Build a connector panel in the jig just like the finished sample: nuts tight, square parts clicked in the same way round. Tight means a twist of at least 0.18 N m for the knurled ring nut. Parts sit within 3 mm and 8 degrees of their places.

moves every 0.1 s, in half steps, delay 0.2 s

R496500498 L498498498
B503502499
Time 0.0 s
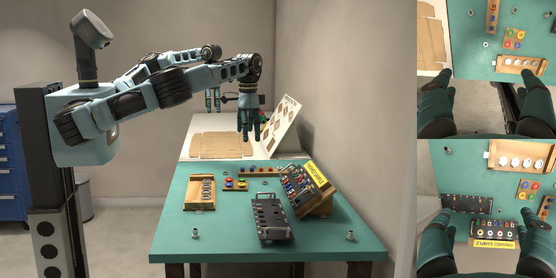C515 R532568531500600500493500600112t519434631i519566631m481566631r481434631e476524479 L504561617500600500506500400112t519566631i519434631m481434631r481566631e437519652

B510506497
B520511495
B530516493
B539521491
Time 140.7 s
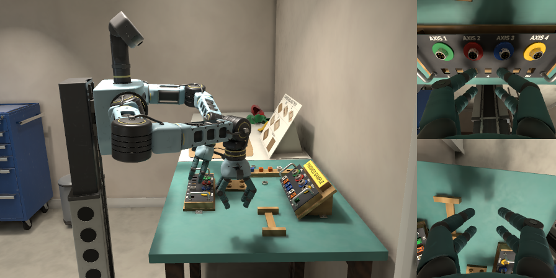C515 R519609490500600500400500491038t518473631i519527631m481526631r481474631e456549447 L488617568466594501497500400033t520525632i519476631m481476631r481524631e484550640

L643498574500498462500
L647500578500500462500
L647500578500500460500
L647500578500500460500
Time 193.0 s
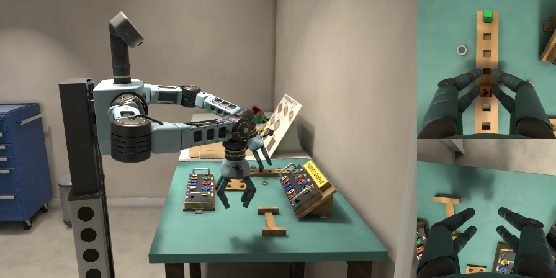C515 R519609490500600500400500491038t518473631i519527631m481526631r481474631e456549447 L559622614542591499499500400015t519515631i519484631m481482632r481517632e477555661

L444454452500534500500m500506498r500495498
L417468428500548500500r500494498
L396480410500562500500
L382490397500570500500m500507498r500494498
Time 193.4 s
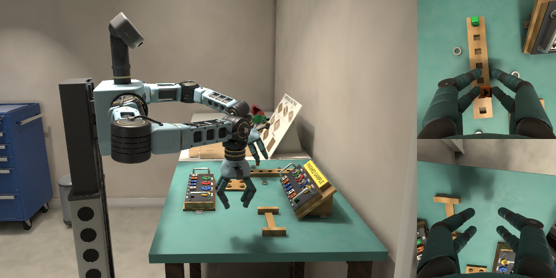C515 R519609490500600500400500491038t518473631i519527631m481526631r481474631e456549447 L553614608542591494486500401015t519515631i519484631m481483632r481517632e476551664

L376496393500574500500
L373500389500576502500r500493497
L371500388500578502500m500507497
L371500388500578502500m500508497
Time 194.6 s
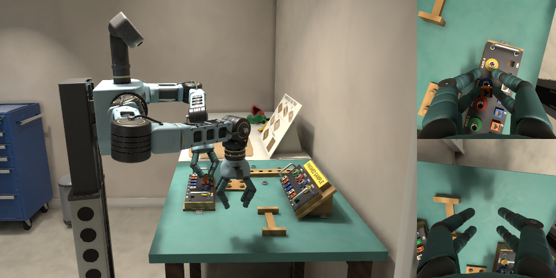C515 R519609490500600500400500491038t518473631i519527631m481526631r481474631e456549447 L494613555509591459402501480015t519515631i519484631m481483631r481517631e480550654

L463524472498522500500
L481520487m500510497
L490516496r500490497
L494510500r500489497
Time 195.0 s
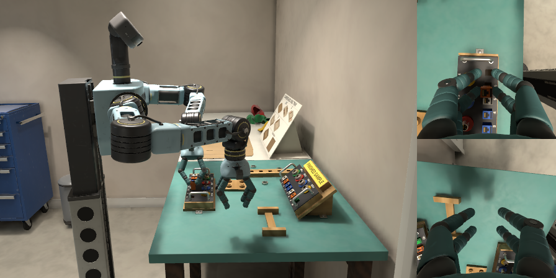C515 R519609490500600500400500491038t518473631i519527631m481526631r481474631e456549447 L484616547500591458400500500015t519515631i519484631m481483631r481517631e483553646

L498506502
L498504502
Lm500511497
Lm500511496r500489496
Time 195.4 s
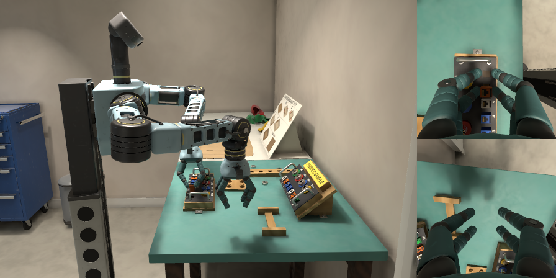C515 R519609490500600500400500491038t518473631i519527631m481526631r481474631e456549447 L484618547500591458400500501015t519515631i519484631m481483631r481517631e483554645

hold
Lm500512496r500488496
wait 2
L496502500
L496506500500502500500
L496510500m500513495
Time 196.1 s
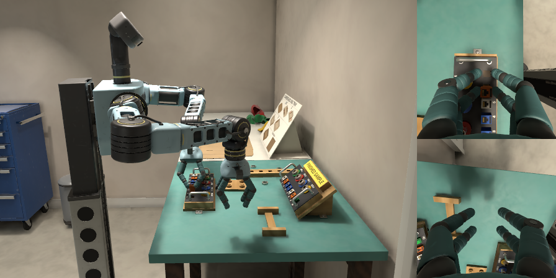C515 R519609490500600500400500491038t518473631i519527631m481526631r481474631e456549447 L484618547500591458400500501015t519515631i519484631m481483632r481517632e483554646

L498512500r500487495
L498510502
L498508502
hold
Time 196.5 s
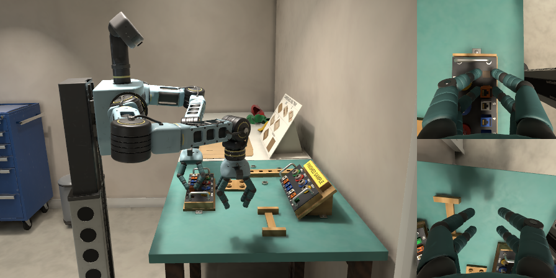C515 R519609490500600500400500491038t518473631i519527631m481526631r481474631e456549447 L483620547500591458400500501015t519515631i519484631m481483631r481517632e483555645

Lm500514495
Lr500486495
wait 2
L498502502m500514494
L498506502r500486494
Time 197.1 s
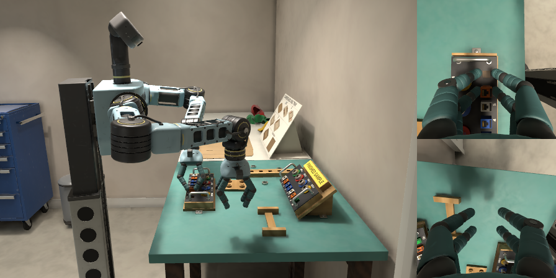C515 R519609490500600500400500491038t518473631i519527631m481526631r481474631e456549447 L483621547500591458400500501015t519515631i519484631m481483631r481517631e483556645

L498510502m500515494
L498510502t500506500i500494500m500509495r500491495
Lt500509500i500491500m500504496r500496496
Lm500503496r500497496
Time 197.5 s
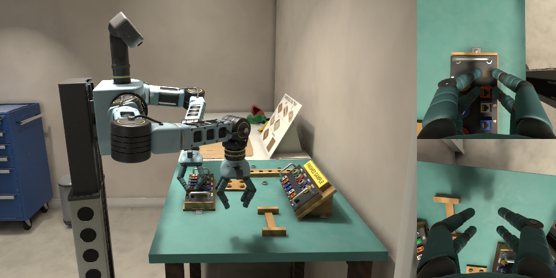C515 R519609490500600500400500491038t518473631i519527631m481526631r481474631e456549447 L484622547500591458400500501015t519516631i519484631m481484631r481517631e482556645

Lm500502497r500498497
Lm500501498r500499498
Lm500499499r500500499
Lm500498500r500501500
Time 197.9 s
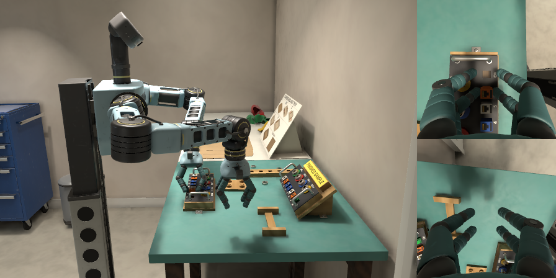C515 R519609490500600500400500491038t518473631i519527631m481526631r481474631e456549447 L484623547500591458400500501032t519524631i519476631m481483629r481518629e482557645

Lm500497501r500502501
Lm500496502r500503502
L498492500m500495502r500505502
L498484500m500496502r500505502
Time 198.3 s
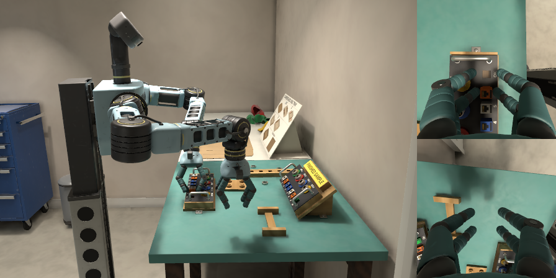C515 R519609490500600500400500491038t518473631i519527631m481526631r481474631e456549447 L484623547500591458400500501033t519524631i519476631m481480629r481519629e482557645

L496478500
L498476502
L498482502
hold
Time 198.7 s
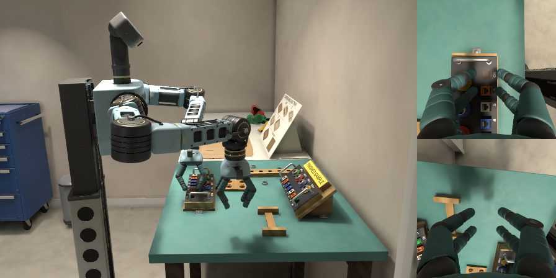C515 R519609490500600500400500491038t518473631i519527631m481526631r481474631e456549447 L483620547500591458400500501033t519524631i519475631m481476631r481524631e483556645

hold
hold
hold
L488500501
L476502503
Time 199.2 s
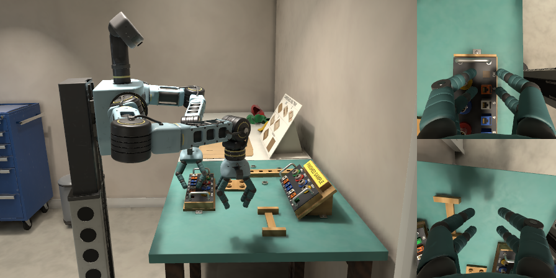C515 R519609490500600500400500491038t518473631i519527631m481526631r481474631e456549447 L483619547500591458400500501033t519524631i519475631m481476631r481524631e483555645

L466504505
L462508504
L470512503
L482514501
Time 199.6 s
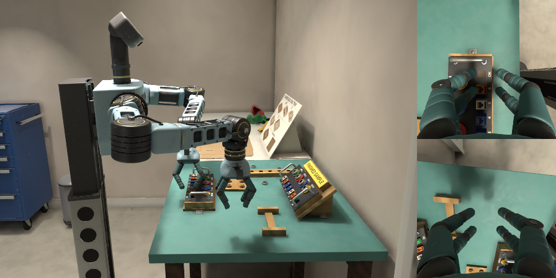C515 R519609490500600500400500491038t518473631i519527631m481526631r481474631e456549447 L480619547500591458400500501033t519524631i519475631m481476631r481524631e483555645

L492514502
L494514502
L496514502
hold
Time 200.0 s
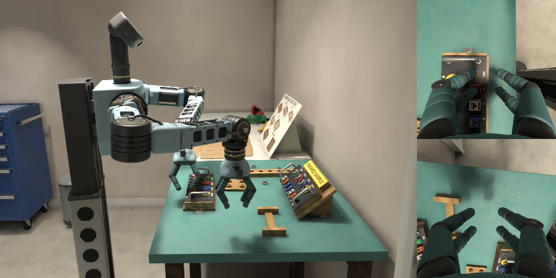C515 R519609490500600500400500491038t518473631i519527631m481526631r481474631e456549447 L478620547500591458400501501033t519524631i519475631m481474630r481524631e483555645

Lm500502501
hold
Lm500502502
hold
L496506502
L496498502
L496482502m500502502
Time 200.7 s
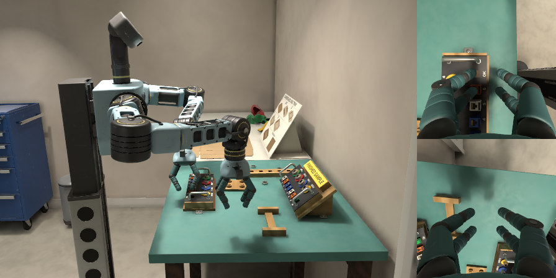C515 R519609490500600500400500491038t518473631i519527631m481526631r481474631e456549447 L478621547501591458400502502033t519524631i519475631m481475630r481524631e483555645

L496462502
L496442502m500501500
L496432502
L498436500m500499499
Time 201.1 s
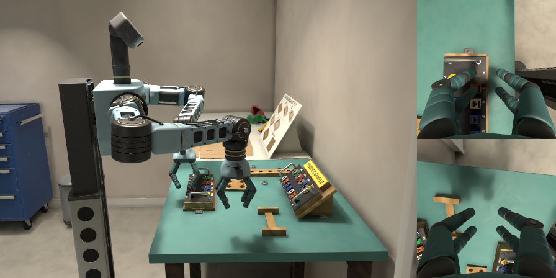C515 R519609490500600500400500491038t518473631i519527631m481526631r481474631e456549447 L477617547500591458400501501033t519524631i519475631m481477632r481524631e483554645

L498448500
L498466500
L498482502
hold
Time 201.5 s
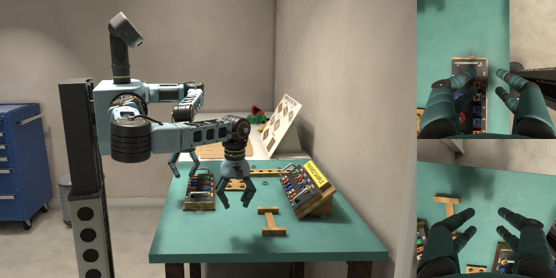C515 R519609490500600500400500491038t518473631i519527631m481526631r481474631e456549447 L477607547500591458400500501033t519524631i519475631m481476632r481524631e483550646

hold
hold
B500500499
B501501493
B503502482
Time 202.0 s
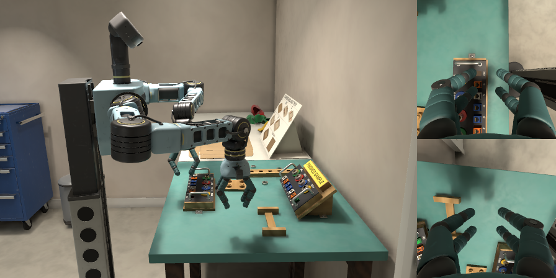C515 R519609490500600500400500491038t518473631i519527631m481526631r481474631e456549447 L477606547500591458400500501033t519524631i519475631m481476631r481524631e483549646

B506503468
B509504456
B511505446
B512506437
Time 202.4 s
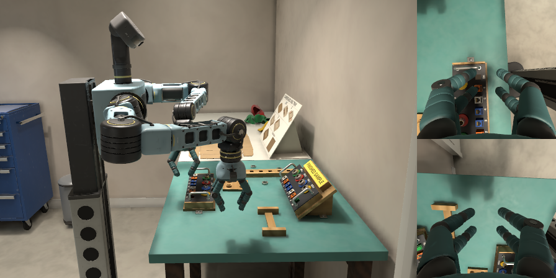C515 R515609484500600500400500498038t518473631i519527631m481526631r481474631e451549446 L477606544497591458400500508033t519524631i519475631m481476631r481524631e488549643

B513507430
B514507426
B514507424
B514506425
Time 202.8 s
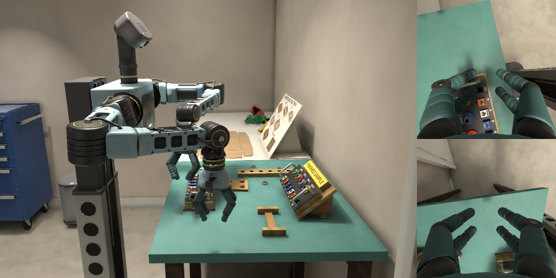C515 R502609469500600500402500518038t518473631i519527631m481526631r481474631e432549444 L476606535489591459404500527033t519524631i519475631m481476631r481524631e505549631

B513506428
B512506434
B511506442
B509505452
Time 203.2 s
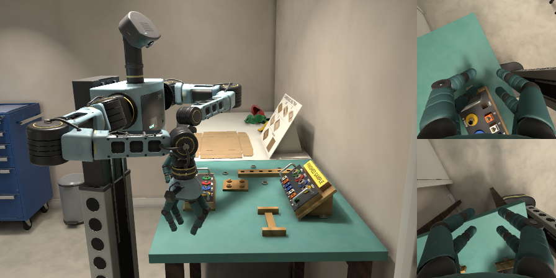C515 R483609455500600500408500539038t518473631i519527631m481526631r481474631e410549446 L473606525480591463412500548033t519524631i519475631m481476631r481524631e522549612

B507503464
B504502476
hold
hold
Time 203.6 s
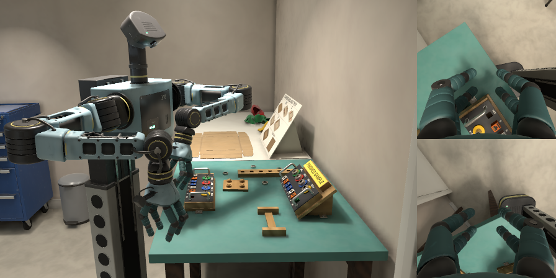C515 R471609449500600500414500550038t518473631i519527631m481526631r481474631e395549450 L470606519475591466419500559033t519524631i519475631m481476631r481524631e531549598

hold
hold
hold
hold
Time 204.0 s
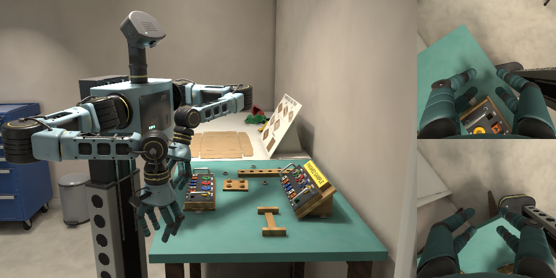C515 R470609449500600500414500551038t518473631i519527631m481526631r481474631e393549451 L469606519475591466420500560033t519524631i519475631m481476631r481524631e532549596

hold
hold
L511500512502494498500
L527504523504486498500
L556508542506474496500
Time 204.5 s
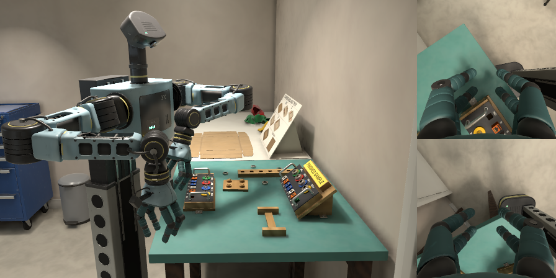C515 R470609449500600500414500551038t518473631i519527631m481526631r481474631e393549450 L469606519475591466420500560033t519524631i519475631m481476631r481524631e532549596

L581512561510460494500
L609514581516448493500
L626518595520438491500
L638518604522432493500
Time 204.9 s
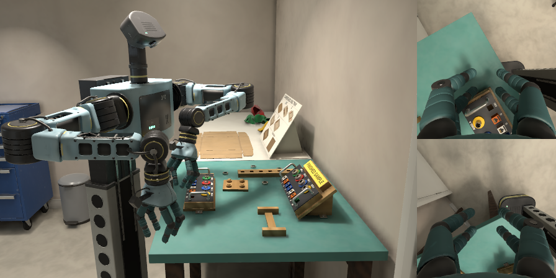C515 R470609449500600500414500551038t518473631i519527631m481526631r481474631e393549450 L477607524481592466413500550033t519524631i519475631m481476631r481524631e534548603

L642518608524430493500
L641518612526428497500
L639518612526428499500e489488612
Re502500498 L637518614526428501500
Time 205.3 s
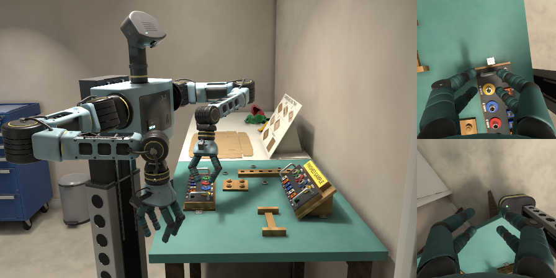C515 R470609449500600500414500551038t518473631i519527631m481526631r481474631e393549451 L499610540495596472401500516033t519524631i519475631m481476631r481524631e537546622

L637518612526428503500
L637518614526428505500
L635516612524428507500e475498571
Re502500498 L633514612524430509500e478496557
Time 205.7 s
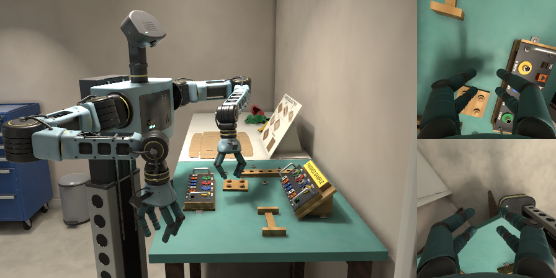C515 R470609449500600500414500551038t518473631i519527631m481526631r481474631e393549451 L521613558503599485403499476033t519524631i519475631m481476631r481524631e534545640

L633514612522430511500e482500541
L632512610519430515500e487500527
L632514610519428517500
L630514608517428517500
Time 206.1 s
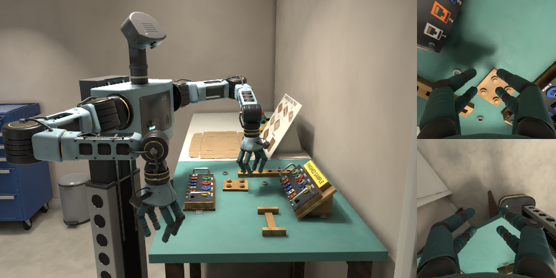C515 R470609449500600500414500551038t518473631i519527631m481526631r481474631e393549451 L543616576500600498420499440033t519524631i519475631m481476631r481524631e530545651

L630512606515428519500
L628512603511430518500
L628510601509430520500
L618510593507436518500
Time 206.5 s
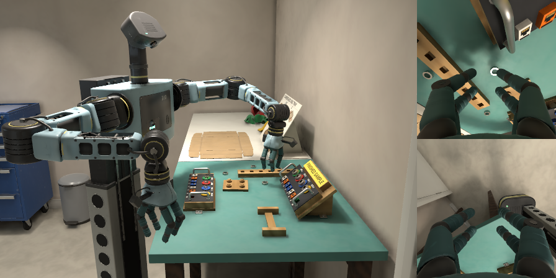C515 R470609449500600500414500551038t518473631i519527631m481526631r481474631e393549451 L564618593488599506450499413033t519524631i519475631m481476631r481524631e529546652

L605508580505442516500
L579504561503456512500
L554502542502468508500
L529502525
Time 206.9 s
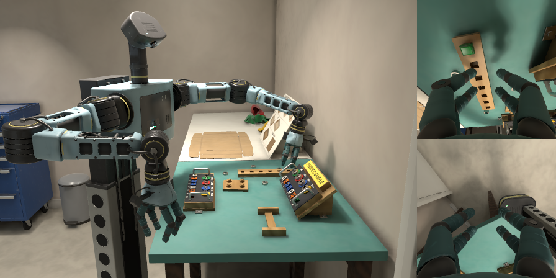C515 R470609449500600500414500551038t518473631i519527631m481526631r481474631e393549451 L584620608474597503485499401033t519524631i519475631m481476631r481524631e533550644

L514500511502492500500
hold
hold
hold
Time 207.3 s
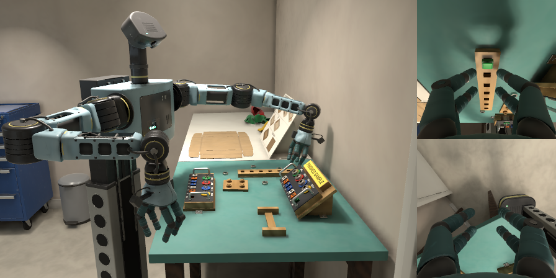C515 R470609449500600500414500551038t518473631i519527631m481526631r481474631e393549451 L591620614470595499499499400033t519524631i519475631m481476631r481524631e535553636

hold
L496504502
L496510500
L496520500
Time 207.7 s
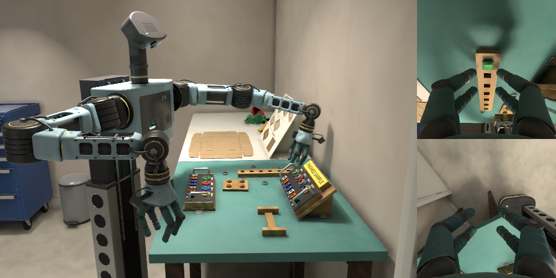C515 R470609449500600500414500551038t518473631i519527631m481526631r481474631e393549451 L591620614471596500499500400033t519524631i519475631m481476631r481524631e535553635

L496526498
L496526498
L496524500
L496518502
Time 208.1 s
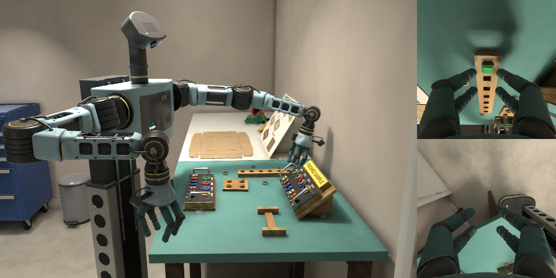C515 R470609449500600500414500551038t518473631i519527631m481526631r481474631e393549451 L591624613470596500499500400033t519524631i519475631m481476631r481524631e535554634

L498512502t500495500i500506500m500506500r500495500
hold
Lt500495500m500506500r500495500
Lt500498500i500502500m500502500
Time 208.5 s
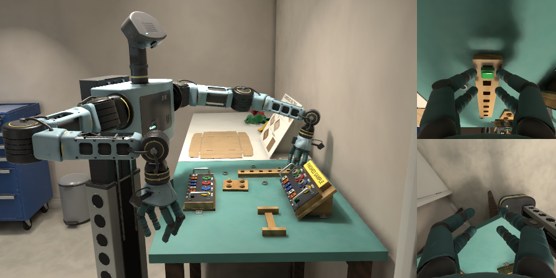C515 R470609449500600500414500551038t518473631i519527631m481526631r481474631e393549451 L591627613471596500499500400028t519522631i519478631m481478631r481523631e535556633

Lt500494498i500509497m500509497r500491497
Lt500498500i500502500m500502500r500497500
Lt500495499i500508498m500508498r500493498
L496494502t500491497i500514495m500512495r500489496
